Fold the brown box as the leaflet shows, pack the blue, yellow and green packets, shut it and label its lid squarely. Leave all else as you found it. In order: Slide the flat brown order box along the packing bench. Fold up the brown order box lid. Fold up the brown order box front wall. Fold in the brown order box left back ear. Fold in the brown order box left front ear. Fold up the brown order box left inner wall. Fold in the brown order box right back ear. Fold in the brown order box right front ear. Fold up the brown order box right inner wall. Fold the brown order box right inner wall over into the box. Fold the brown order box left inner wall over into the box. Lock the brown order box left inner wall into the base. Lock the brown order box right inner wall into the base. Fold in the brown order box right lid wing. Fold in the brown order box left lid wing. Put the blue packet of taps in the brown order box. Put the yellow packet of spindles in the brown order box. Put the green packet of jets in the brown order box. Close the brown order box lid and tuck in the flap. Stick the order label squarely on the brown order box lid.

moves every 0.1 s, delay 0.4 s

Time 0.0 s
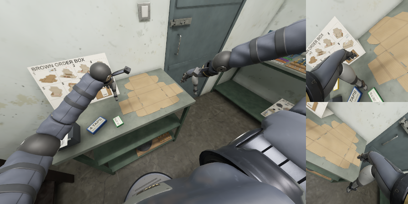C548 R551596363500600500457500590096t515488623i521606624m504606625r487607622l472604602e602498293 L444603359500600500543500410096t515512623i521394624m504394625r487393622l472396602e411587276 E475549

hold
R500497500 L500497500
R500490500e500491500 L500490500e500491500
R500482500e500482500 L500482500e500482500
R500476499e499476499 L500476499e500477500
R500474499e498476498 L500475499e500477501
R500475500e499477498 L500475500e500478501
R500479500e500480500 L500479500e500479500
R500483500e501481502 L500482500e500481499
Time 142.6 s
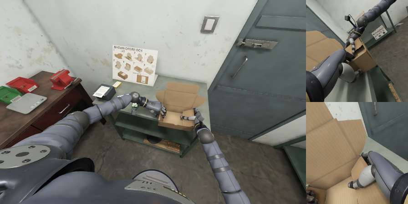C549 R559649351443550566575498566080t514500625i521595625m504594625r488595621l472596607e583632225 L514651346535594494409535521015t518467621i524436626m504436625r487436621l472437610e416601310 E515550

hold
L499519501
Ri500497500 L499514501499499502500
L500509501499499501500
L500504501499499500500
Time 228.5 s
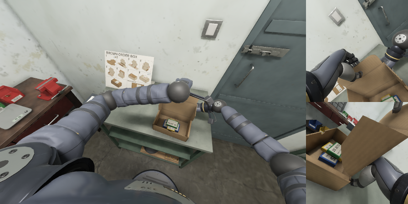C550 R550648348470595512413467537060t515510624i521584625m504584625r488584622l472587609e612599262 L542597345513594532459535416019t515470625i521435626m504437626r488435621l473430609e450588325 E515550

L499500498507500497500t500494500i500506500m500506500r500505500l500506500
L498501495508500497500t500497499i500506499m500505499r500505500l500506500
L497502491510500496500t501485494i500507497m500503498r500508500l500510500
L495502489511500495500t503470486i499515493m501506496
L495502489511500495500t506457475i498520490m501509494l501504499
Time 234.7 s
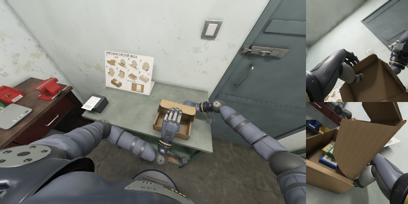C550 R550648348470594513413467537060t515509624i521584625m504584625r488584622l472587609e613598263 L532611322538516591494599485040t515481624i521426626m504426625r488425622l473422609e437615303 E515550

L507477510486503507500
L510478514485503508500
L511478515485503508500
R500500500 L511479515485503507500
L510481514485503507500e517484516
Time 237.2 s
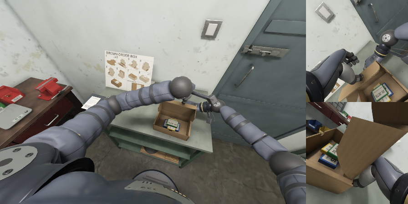C550 R550648348470594513413467537060t515509624i521584625m504584625r488584622l472587609e612598262 L542602336506599510451511414039t514480624i521425626m504425625r488425622l473423609e454590323 E515550

R499500497 L495521492513499492500
R499500498 L495519492516499491500t500499500
R499500499 L495520492517498490500e484523485
L496521492517498490500t499497500e485524482
L496523492517498491500t499495500e485522483
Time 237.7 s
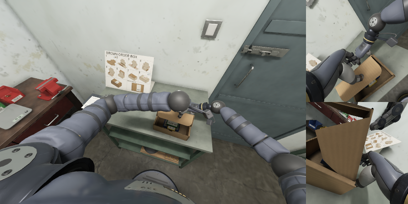C550 R549648346470594513413467537060t515509624i521584625m504584625r488584622l472587609e613598261 L539616327504600507451508413043t515483625i521425626m504425625r488425622l473423609e449595321 E515550

Rt501500500 L496523493518498491500t499494499e487519484
L496523493517498491500t499494499e489517485
L496522494515498492500
L497518495512499494500i501502500
Rt501499500i500501500 L498514496508499496500m500501500
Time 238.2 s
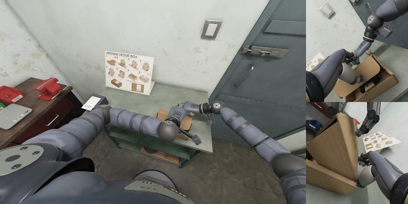C550 R549648346470594513413467537060t515510624i521584625m504584625r488584622l472587609e614598261 L537626322519592536457540419043t515483625i521425626m504425625r488425622l473423609e442605313 E515550

L499507497500500500500t499496500
L500502498493501503500
L500499500489502506500i500504499
L500501499487502508500m500503499e503493507
L500502497485502508500t500494499
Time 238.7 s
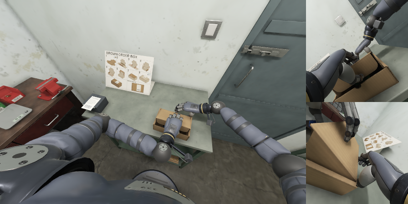C550 R549648346470594513413467537060t515509624i521584625m504584625r488584622l472587609e614598261 L536635319527580554465560428042t515482624i521424626m504424625r488425622l473423609e439611308 E515550

Rt501500500 L500502496484502509500i500504499
L500502496483502509500t500494499m500505500
L500504496483502509500i499502500m500502500r500504500l500504500
L500505497483502509500t501494499i499502500e508493507
Rt500501500 L501505499484502510500i500502500m500503499r500499500l500499500e509491509
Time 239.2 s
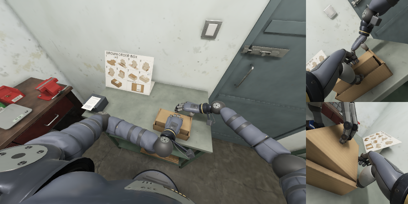C550 R549648345470594513413467537061t515509624i521585625m504584625r488584622l472587609e614598261 L535636318518593533457538418043t515482625i521425625m504423625r488425622l473423609e440608310 E515550

L501506500484502510500t500505501i500498501m500502500e510488510
L501507499485502509500e509491508
L501505500490501505500m501501500e505496504
L500503499t500502500
Ri500499500 Li501498500
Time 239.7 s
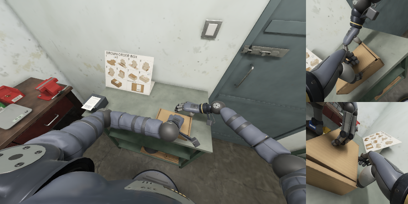C550 R549648345470594513413467537061t515509624i521585625m504584625r488584622l472587609e614598261 L535638315502600503450504413032t515474623i521428625m504425625r488427622l473425609e445604314 E515550

hold
Li501498500
Lm499499500
hold
R500500499 Li501498501
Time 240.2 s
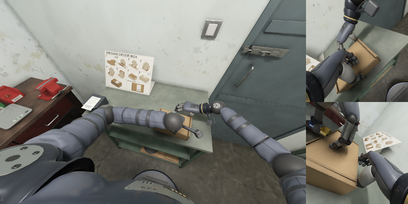C550 R549648345470594513413467537060t515509624i521584625m504584625r488584622l472587609e614598261 L535638315496600492449491414039t515481624i521426625m504426625r488425622l473423609e446603316 E515550

hold
Rt500500501
Ri501500500
hold
Le501508494
Rt501502500i500498500m500499500 Le502520484
Rt501509499i500495500m500497500 Li501497501e503528475
Rt501516498i500491499m500495499 Le505529471
Rt501515498 Le506528470
Rt501506499i500497500m500499500 Le508526469
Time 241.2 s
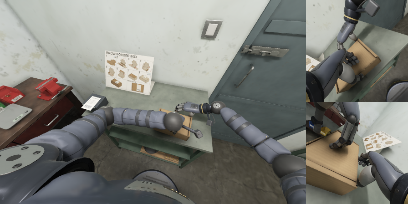C550 R549648345470594512413467537060t515509625i521584625m504584625r488584622l472587609e614598261 L535638315496600492449491414039t515481624i521426625m504425625r488425622l473423609e446606313 E515550

Rt500497501i500502501m500502501 Le510524467
Rt500506499i500491499m500492500r500490500l500490500 L498498500t500495500i500505500m500505500r500505500l500506500e508518474
Rt501516496i500486498m500489499 L495484503502501500500e504506491
R502497503500500499500t502521494i500484497m500488498 L488475509507501497500t500495500i500506499m500505500r500505500
R506491509499500497500t499490502i501504501m500501501r500498500 L479480515511500493500i500503499m501500500
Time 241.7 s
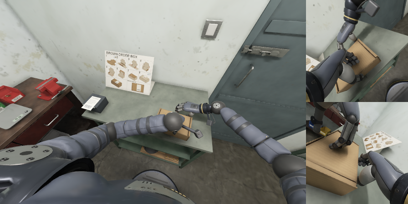C550 R549648345470594513413467537041t515523624i521578625m504580625r488584622l472587609e614598261 L535638315496600492449491414039t515481624i521426626m504425625r488425622l473423609e450620297 E515550

R510482510499501496500t499483504 L472490518513501491500t501491498i500506499m500502500
R510478505498502495500 L475496516511501492500t500498500i500501500m500501500
R506486501 L487499508506500496500t500494499i500503500m500503500
R502496499500500499500 L498500502502500499500t499504501i500497501m500501500
hold
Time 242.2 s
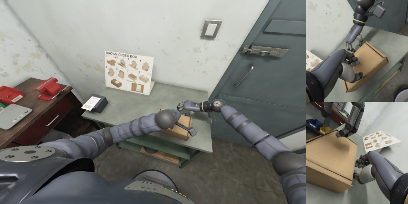C550 R551645348473596512412470538031t515526624i521571625m504573625r488575622l472577609e614596263 L527630321504600505448507415027t515474624i521433625m504430625r488431622l473429609e440621295 E515550

Lm500499500
Li500499500
hold
R498505501500500501500 L503500497498500501500
R496512502501499503500 L509500492495500504500
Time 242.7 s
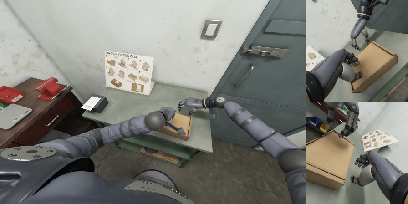C550 R553641348476596511412473539040t515520624i521574625m504575626r488575622l472577609e615593263 L524630323508599511448513416027t515474624i521432626m504432625r488431622l473429609e434621294 E515550

R499504501500500501500 L502500498499500501500
R506484499498501496500 L487499510507500496500
R510469497497502493500 L472499518512500492500
R510465496497502492500 L467498520515501490500
R510471491496502491500 L467499521516502489500
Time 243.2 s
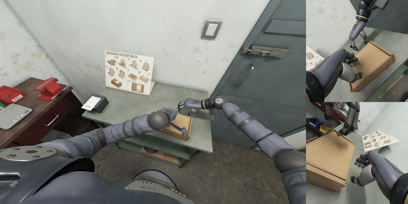C550 R552644348474596511412472538040t515520624i521574625m504575626r488575622l472577609e614595263 L525630322506600508447510415028t515474624i521432626m504432625r488431622l473429609e437621294 E515550

R511480483495503490500 L469499522516502489500
R511485477494504489500 L470499522515501490500e449481478
R509486476494504489500 L470499521515501490500e456481477
R508486476494504489500 L469499520515501490500e463484473
R508487476494504489500 L470499519515501490500e472489471
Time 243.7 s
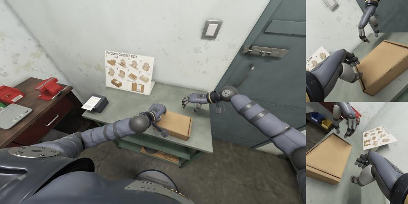C550 R559629344489599505411488543040t515520624i521574625m504575626r488575622l472577609e622584263 L510629334523592533450540423028t515474624i521432626m504431625r488431622l473429609e410616285 E515550

R507490483495503492500 L468500515512500492500e477491469
R503496492 L463500509509499494500
L457498503506496497500
L452498496503494499500
L450497492501493500500
